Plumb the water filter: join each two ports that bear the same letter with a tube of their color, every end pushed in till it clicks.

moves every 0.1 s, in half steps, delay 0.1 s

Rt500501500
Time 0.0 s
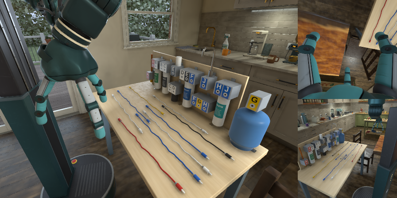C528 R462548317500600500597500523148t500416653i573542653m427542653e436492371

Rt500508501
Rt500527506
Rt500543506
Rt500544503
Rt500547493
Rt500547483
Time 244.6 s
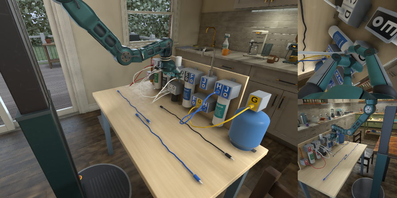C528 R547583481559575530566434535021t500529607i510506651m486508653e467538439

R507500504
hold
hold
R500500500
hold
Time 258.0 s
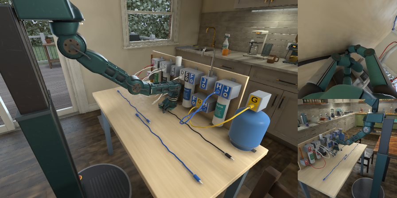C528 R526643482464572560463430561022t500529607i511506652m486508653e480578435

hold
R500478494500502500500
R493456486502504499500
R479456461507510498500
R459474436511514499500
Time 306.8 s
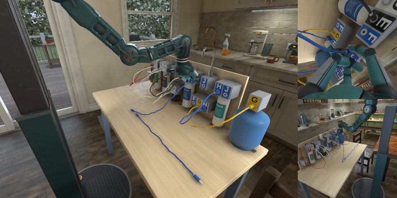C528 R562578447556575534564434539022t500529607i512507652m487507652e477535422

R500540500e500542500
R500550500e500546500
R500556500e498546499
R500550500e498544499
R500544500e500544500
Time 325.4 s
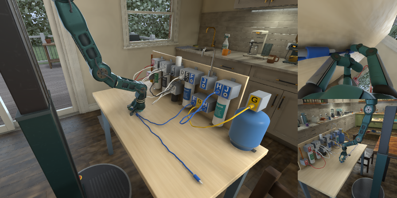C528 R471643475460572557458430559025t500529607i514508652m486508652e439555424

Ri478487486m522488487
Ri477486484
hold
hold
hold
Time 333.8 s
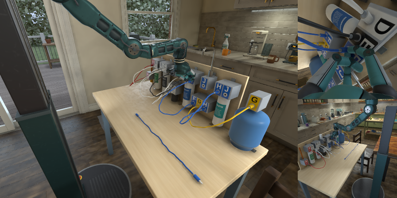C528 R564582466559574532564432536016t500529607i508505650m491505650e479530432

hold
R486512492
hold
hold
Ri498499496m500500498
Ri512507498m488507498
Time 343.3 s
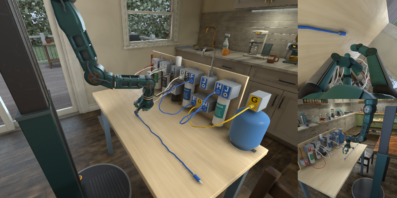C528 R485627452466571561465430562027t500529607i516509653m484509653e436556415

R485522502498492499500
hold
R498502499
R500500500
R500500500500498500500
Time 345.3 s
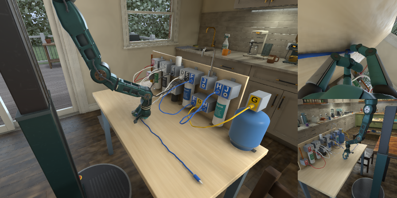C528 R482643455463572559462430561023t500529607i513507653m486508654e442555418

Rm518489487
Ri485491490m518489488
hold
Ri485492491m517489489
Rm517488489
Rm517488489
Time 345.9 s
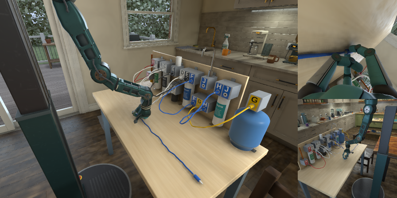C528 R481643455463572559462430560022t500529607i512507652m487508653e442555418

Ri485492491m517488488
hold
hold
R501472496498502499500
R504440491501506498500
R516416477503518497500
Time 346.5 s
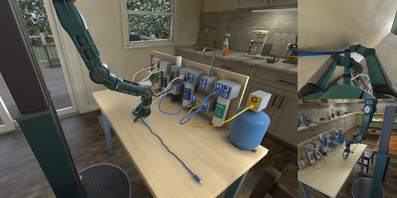C528 R482636454466572560463431562022t500529607i512507652m487507652e438556417

R527410461505530497500
R537406452505538497500
R542410451503540497500
R547416454503540495500
R550424457503540495500
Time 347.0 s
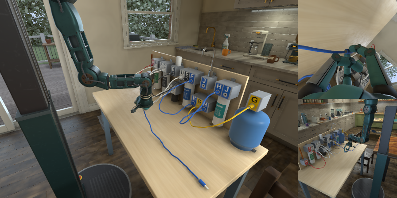C528 R492615444488571569480430569022t500529607i512507652m487507652e429557412

R554432460502540494500
R560440462500538492500
R565448465498538491500
R569454466498540491500
R570458469496540493500
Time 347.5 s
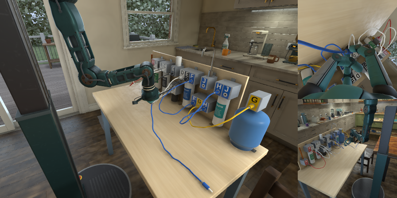C528 R508600434518571568500431572022t500529607i512507652m487507652e433557411

R570460471496538493500
R573460476496538493500
R573462480494540492500
R578464487494540492500
R582464497494540492500
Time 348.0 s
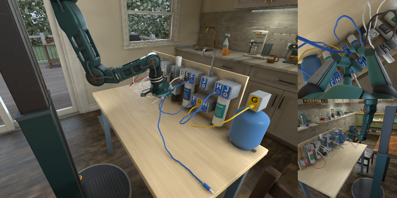C528 R528590428544572554521433571022t500529607i512507652m488507652e443555411

R585464508494538492500
R589464517491538494500
R592466526491540494500
R595468533491540494500
R590470536491536494500
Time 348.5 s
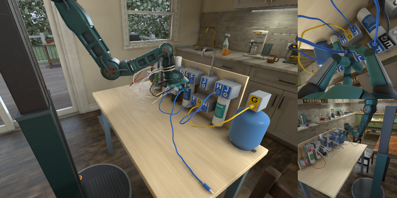C528 R552581432563571530541436565022t500529607i512507652m487507652e460547418

R580472535493532496500
R561478528495526497500
R544484520495518497500
R525492509496510499500
R512496503
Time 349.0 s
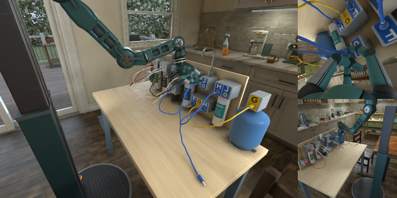C528 R567577438570571512553438559022t500529607i512507652m488507652e473537425

hold
hold
hold
R501508504
R504518507
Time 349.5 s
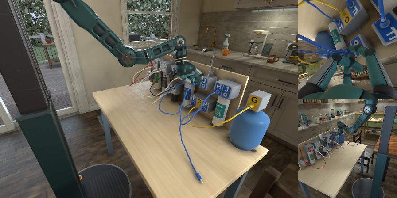C528 R567577438570571512552438559022t500529607i512507652m488507652e473537426

R508524510499498502500
R510526511
R510522511
R508518510
R510508509500498500500
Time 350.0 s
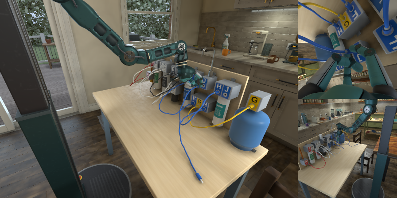C528 R570583441569571513552439559022t500529607i512507652m488507652e475535427

R509502506
R511498507
R509500506
R509498506
R507500504
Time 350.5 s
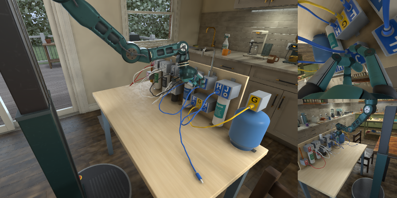C528 R572583443569571513552439560022t500529607i512507652m488507652e478532428

hold
hold
hold
hold
R507500504
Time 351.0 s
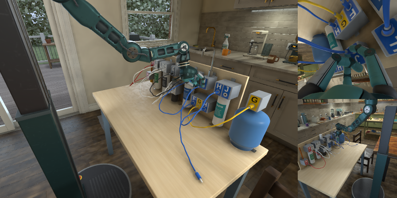C528 R572583443569571513552439560022t500529607i512507652m488507652e478532428

R511502505
R514500508
R514500508
R514500510
hold
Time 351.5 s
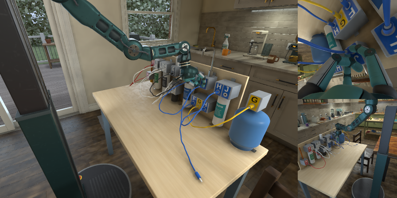C528 R574584444568572513552439560022t500529607i513507652m488507651e481529429

R509500504
hold
hold
R513500507
R518498509
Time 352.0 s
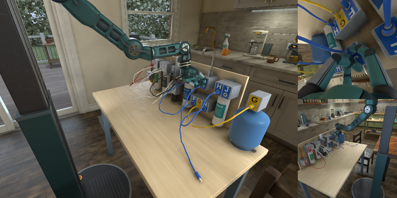C528 R574584444568572513552439560022t500529607i513507652m488507651e481529429

R522498512
R523498514
R525500515
R520506511
R515508506
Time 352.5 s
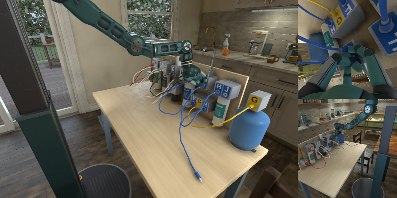C528 R577582446569571513552439560017t500529607i509505650m491505649e484525431

R514506508
R514508508
R514510508
R515512506
R515512504
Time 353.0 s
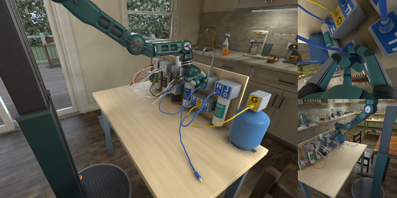C528 R577582446569571513552439560017t500529607i509505650m491505649e484524431

R518510503
R518508503
R517508505
R515510506
R510510503t500500499
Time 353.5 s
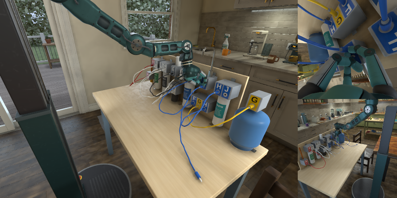C528 R577582446569571513552439560017t500529607i509505650m491505649e484524431

R502510499
R495510495
R490508491
R488508491
R490510491t500500501
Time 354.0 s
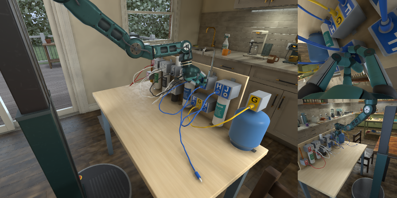C528 R576582445570570514551438560017t500529606i510506650m491505650e482528430

hold
R492510492
Ri504502499m498501498
Ri512507498m488507498
Rt500500499
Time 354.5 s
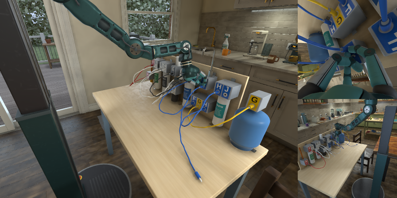C528 R576583445569571513552438560022t500529607i513507649m488507648e481528429

Ri512507497m488507497
Ri503502502m495503502
Ri498499503m501500504
Ri495497504m505497504
Rt500500501i495497503m504497503
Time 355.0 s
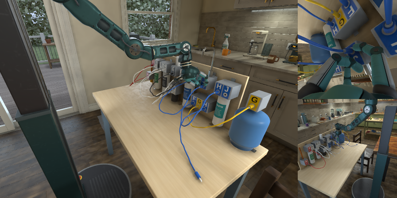C528 R575583444569571513552439560034t500529606i520512651m480512651e481528429

hold
hold
hold
R496502499500502500500
R493504496500504500500
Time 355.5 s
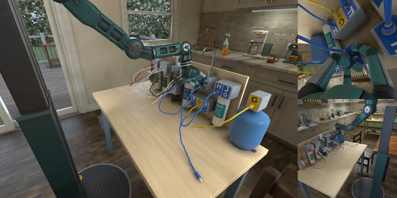C528 R575583444569571513552439559030t500529607i517510653m482510652e481529429

R491506494
R495504495500502500500
R497502497
hold
hold
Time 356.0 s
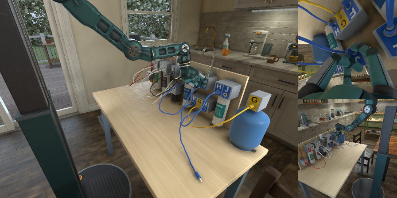C528 R574584443569571512553439559029t500529607i517510653m482510652e480530429

hold
Ri481489491m518489493
Ri480488490m520488491
Ri479488489m520488490
Ri477487483m523487484
hold
Ri477487483
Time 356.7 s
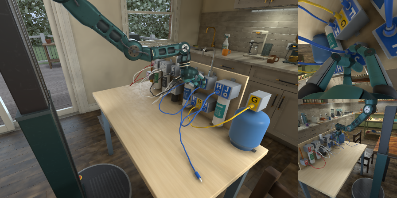C528 R574584443569571512553439559022t500529607i512507651m487507651e480530429

hold
hold
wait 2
R503498503
R509496506
R514496510
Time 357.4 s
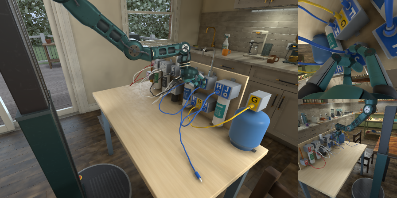C528 R574584443569572512554439559022t500529607i512507651m488507651e481529429

R520496511
R525496515
R528496518
R528494518
R526492517
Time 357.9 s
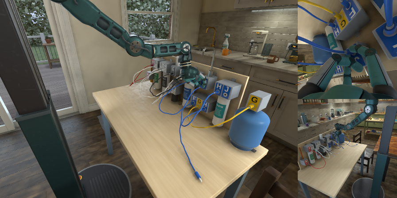C528 R575584444568573511555440559021t500529607i512507650m488507650e483525430

R526494519
R524498519
R519502513
R520502509
R523500508
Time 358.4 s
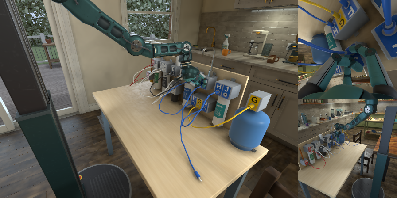C528 R576584444568572511554440558022t500529607i512507650m488507650e484525431

R523496508
R522496510
R520498511
R514498510
R507498504
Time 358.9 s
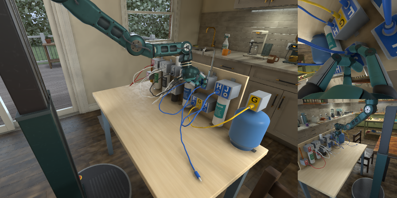C528 R575584444568572511554440559022t500529607i512507650m488507650e483525430

R502498501
R497498497
R495498497
hold
hold
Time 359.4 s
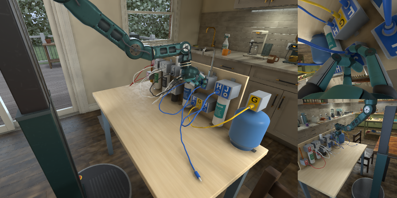C528 R575584444569572512553439559022t500529607i512507651m487507651e481529430

Ri495497497m504497497
Ri507504500m493504500
Ri510506499m490506499
Ri510506498m490506498
Ri503502500m497502500
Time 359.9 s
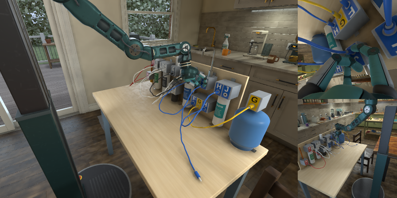C528 R575584444569571512553439559036t500529607i521512650m478513649e481529429

Ri497498502m503498502
Ri494497503m506496503
hold
hold
Ri498499500m502499500
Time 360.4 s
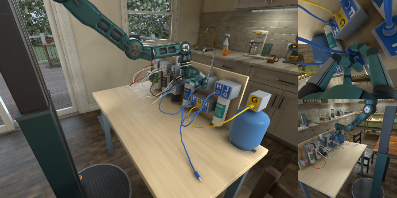C528 R575584444569571512553439559028t500529607i516509653m484509652e481529429

hold
hold
R485474502500502500500
R468450496500504500500
R454446469505514497500
R448458439509526496500
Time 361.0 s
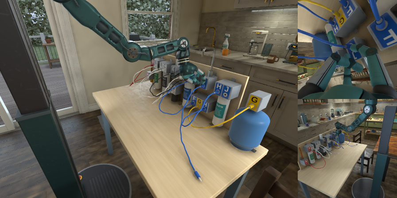C528 R569576442570571510555438556027t500529607i516509652m484509652e476534428

R449472418509534496500
R456486414509538496500
R466504417509540496500
R473514423507540498500
R480522427506540500500
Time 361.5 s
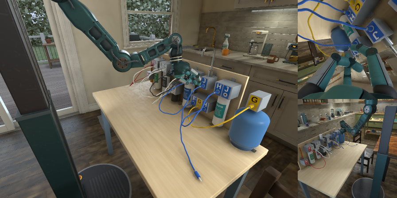C528 R559574420572568492567432530027t500529607i516509652m484509652e467543420

R484524428506540500500
R482530425506540500500
R482532425506538500500
R480534425506538500500
R477536424506540500500
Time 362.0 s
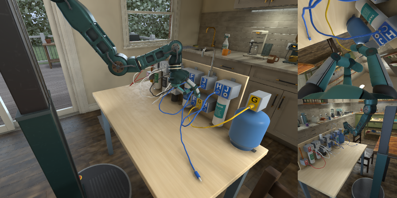C528 R554581401566569471572431501027t500529607i516509652m484509652e465545414

R473536423506540500500
R469538420507538498500
R466538417507538498500
R462540416507538496500
R462538416507538496500
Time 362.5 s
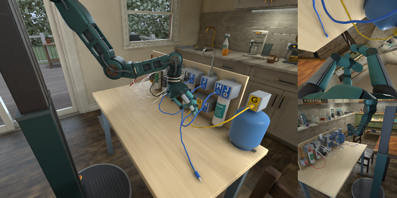C528 R546591379554571455566431472027t500529607i516509652m484509652e461547407

R460540415507540496500
R460540415508540494500
R460540415508538494500
R460540415506538493500
R462538416506538493500
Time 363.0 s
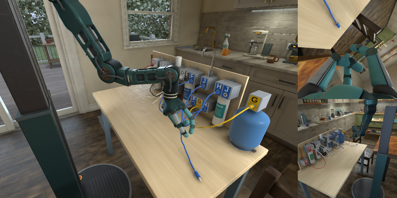C528 R535602356540572443548430447027t500529607i516509652m484509652e458548400

R465536421506534493500
R469532428503530495500
R473526443502526494500
R482520460501520496500
R489510479501510498500
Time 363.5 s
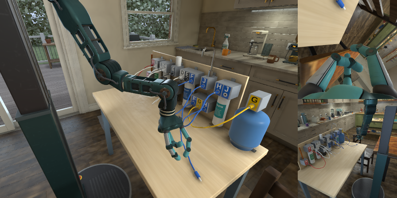C528 R527610339527572436529430434027t500529607i516509652m484509652e458546393

R496502491
R500500500500500500500
hold
B501500500
B510500500
B525500500
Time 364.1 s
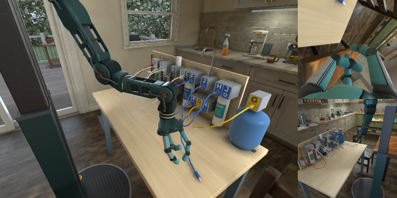C528 R528610339527572436528430434027t500529607i516509652m484509652e459546393

B540500501
B548500501
B548500501
B538500501
B522500500
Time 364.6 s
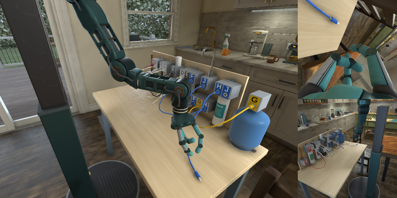C528 R548610352527572436529430434027t500529607i516509652m484509652e477546405

hold
hold
hold
hold
hold
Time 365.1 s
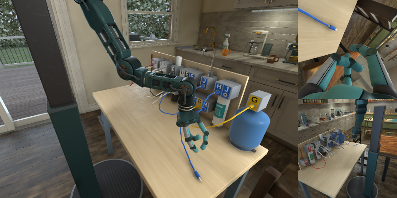C528 R547610351528572436528430434027t500529607i516509652m484509652e478546406

hold
hold
hold
hold
hold
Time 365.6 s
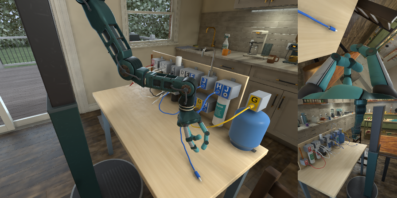C528 R548610352527572436529430434027t500529607i516509652m484509652e479546406

R501502502
R503512503e500510500
R500526500e500526500
R498542499e500540500
R499552498e502544499
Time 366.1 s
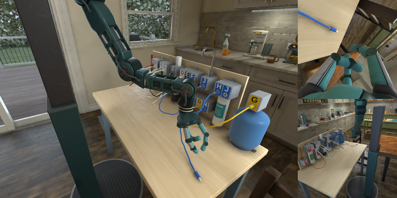C528 R548615352527572436529430434027t500529607i516509652m484509652e479551406

R500554500e502544499
R502546501e500544500
R499542502e500544500
R500542500e500542500
R500534500e500544500
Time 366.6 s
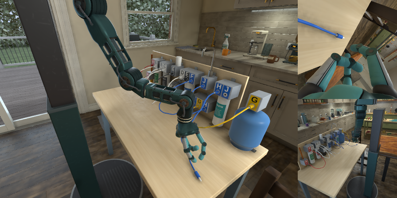C528 R548626352527572436529430434027t500529607i516509652m484509652e479562406

R500518500e498534501
hold
R500500500
hold
hold
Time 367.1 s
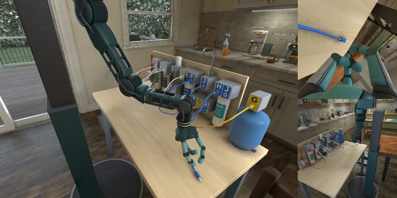C528 R548630352527572436529430434027t500529607i516509652m484509652e479566406

hold
hold
hold
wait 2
R501504498
R504520493
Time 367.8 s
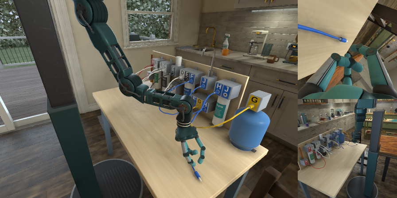C528 R548631351527572436529430434027t500529607i516509652m484509652e479566406

R507540487
R507552487
R507550489
R504542493
R501532496
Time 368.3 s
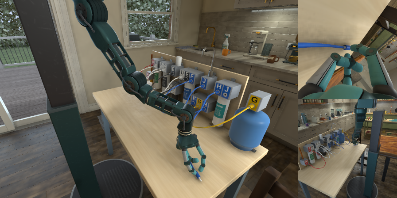C528 R550641349527572436529430434027t500529607i516509652m484509652e485561402

hold
R500506500
hold
hold
Rm508495500
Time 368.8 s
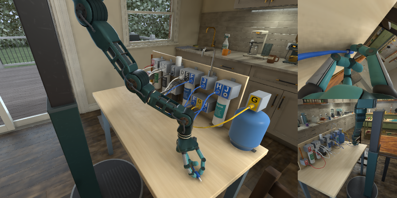C528 R550644349528572436528430434027t500529607i515509652m484509652e487560401

Ri493496500m519489490
Ri480488489m523487485
Rm521488484
Ri479488487m518490487
hold
